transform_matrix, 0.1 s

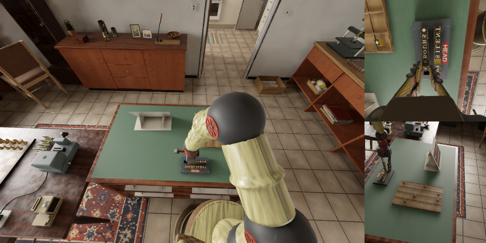R 388 241 60, 12 2 -99, -97 -20 -12, 19. Base. Camera 48 212 943, 58 14 -80, 23 -97 0
matrix: 0.197 -0.974 0.115 0.388 -0.980 -0.196 0.018 0.241 0.005 -0.116 -0.993 0.060; gripper: 0.019
base: 0.000 0.000 0.000

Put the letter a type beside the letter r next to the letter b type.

matrix: 0.203 -0.972 0.121 0.387 -0.979 -0.202 0.020 0.241 0.005 -0.123 -0.992 0.056; gripper: 0.014
